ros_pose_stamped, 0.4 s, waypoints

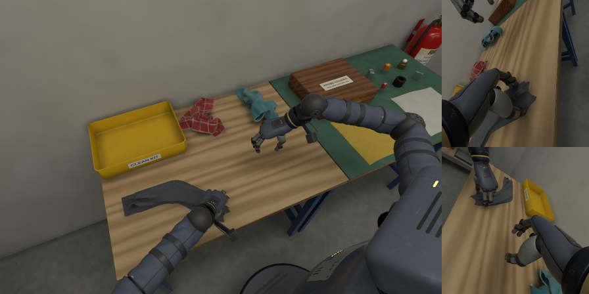R 501 -156 153, 2 2 -100, 55 83 3, 51, tips 15 14 125, 23 79 126, 6 80 125, -10 40 66, -21 39 60. L 459 91 19, 15 2 -99, -45 89 -6, 52, tips 15 -13 125, 24 -81 125, 7 -80 125, -10 -40 66, -21 -39 59. Base. Camera 159 264 875, 49 -32 -81, -56 -83 -1
right_pose: {position: {x: 0.5010, y: -0.1558, z: 0.1528}, orientation: {x: 0.288, y: 0.957, z: 0.015, w: 0.006}}
right_gripper: {position: 0.0507}
right_thumb: {thumb_x: 0.0153, thumb_y: 0.0137, thumb_z: 0.1247}
right_index: {index_x: 0.0234, index_y: 0.0793, index_z: 0.1259}
right_middle: {middle_x: 0.0060, middle_y: 0.0795, middle_z: 0.1250}
right_ring: {ring_x: -0.0102, ring_y: 0.0403, ring_z: 0.0661}
right_little: {little_x: -0.0214, little_y: 0.0388, little_z: 0.0598}
left_pose: {position: {x: 0.4592, y: 0.0908, z: 0.0189}, orientation: {x: -0.233, y: 0.969, z: -0.010, w: 0.076}}
left_gripper: {position: 0.0523}
left_thumb: {thumb_x: 0.0147, thumb_y: -0.0131, thumb_z: 0.1248}
left_index: {index_x: 0.0237, index_y: -0.0806, index_z: 0.1255}
left_middle: {middle_x: 0.0065, middle_y: -0.0803, middle_z: 0.1255}
left_ring: {ring_x: -0.0098, ring_y: -0.0403, ring_z: 0.0661}
left_little: {little_x: -0.0213, little_y: -0.0390, little_z: 0.0593}
base: {forward: 0.0000, left: 0.0000, turn_left: 0.000}

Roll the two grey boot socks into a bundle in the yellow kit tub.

right_pose: {position: {x: 0.5010, y: -0.1556, z: 0.1528}, orientation: {x: 0.288, y: 0.957, z: 0.015, w: 0.006}}
right_gripper: {position: 0.0508}
right_thumb: {thumb_x: 0.0154, thumb_y: 0.0138, thumb_z: 0.1247}
right_index: {index_x: 0.0234, index_y: 0.0795, index_z: 0.1259}
right_middle: {middle_x: 0.0059, middle_y: 0.0795, middle_z: 0.1248}
right_ring: {ring_x: -0.0102, ring_y: 0.0403, ring_z: 0.0662}
right_little: {little_x: -0.0211, little_y: 0.0388, little_z: 0.0598}
left_pose: {position: {x: 0.4583, y: 0.0912, z: 0.0163}, orientation: {x: -0.233, y: 0.969, z: -0.010, w: 0.076}}
left_gripper: {position: 0.0442}
left_thumb: {thumb_x: 0.0153, thumb_y: -0.0172, thumb_z: 0.1247}
left_index: {index_x: 0.0237, index_y: -0.0761, index_z: 0.1255}
left_middle: {middle_x: 0.0065, middle_y: -0.0753, middle_z: 0.1255}
left_ring: {ring_x: -0.0099, ring_y: -0.0403, ring_z: 0.0654}
left_little: {little_x: -0.0207, little_y: -0.0387, little_z: 0.0591}
